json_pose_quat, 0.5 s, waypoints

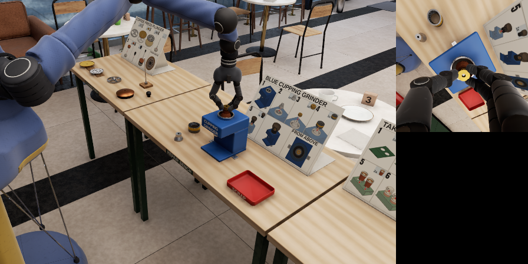R 521 -795 1002, 0 -1 -100, 39 -92 1, 13, tips 0 -18 175, 15 18 177, -15 18 177. Base. Camera -725 -1130 1683, 79 29 -53, 36 -93 2
{"arm": {"position": [0.521, -0.795, 1.002], "rotation": [0.004, 0.980, 0.198, -0.001], "gripper": 0.013, "thumb": [0.000, -0.018, 0.175], "index": [0.015, 0.018, 0.177], "middle": [-0.015, 0.018, 0.177]}, "base": [0.000, 0.000, 0.000]}

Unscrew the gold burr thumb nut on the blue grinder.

{"arm": {"rotation": [0.000, 0.919, 0.395, 0.000], "gripper": 0.000, "thumb": [0.000, 0.005, 0.163], "index": [0.015, -0.001, 0.169], "middle": [-0.015, -0.002, 0.169]}}
